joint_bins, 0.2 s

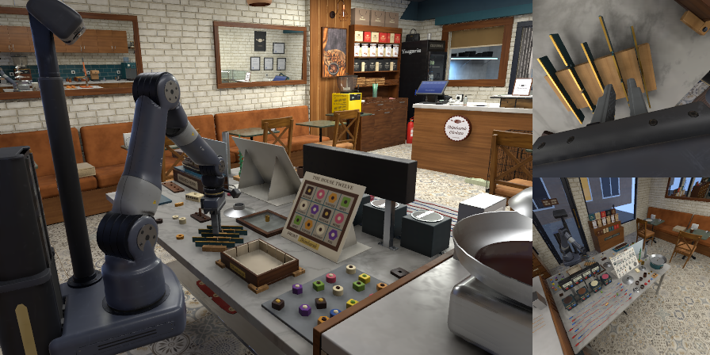R joints -40 30 102 0 48 73, 355 252 61, 0 0 -100, -54 -84 0, 20. Torso joints 445. Base. Camera 19 -913 561, 40 88 -26, 91 -42 -3

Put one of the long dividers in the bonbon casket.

128 130 128 128 126 128 47 128 128 128 128
